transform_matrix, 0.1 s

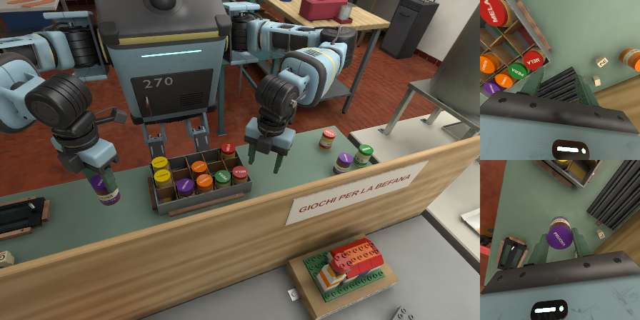R 478 -229 171, 0 0 -100, 71 70 0, 44. L 503 158 132, 0 -1 -100, 71 71 -1, 60. Base. Camera 917 -95 631, -64 28 -72, 35 94 6
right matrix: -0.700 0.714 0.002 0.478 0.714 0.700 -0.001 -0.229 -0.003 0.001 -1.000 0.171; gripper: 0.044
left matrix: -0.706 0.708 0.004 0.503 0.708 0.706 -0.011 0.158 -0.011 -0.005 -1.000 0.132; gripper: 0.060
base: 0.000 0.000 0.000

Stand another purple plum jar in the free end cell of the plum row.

right matrix: -0.706 0.708 0.002 0.447 0.708 0.706 -0.002 -0.185 -0.003 0.001 -1.000 0.172; gripper: 0.034
left matrix: -0.707 0.707 0.007 0.532 0.707 0.707 -0.008 0.204 -0.010 -0.001 -1.000 0.130
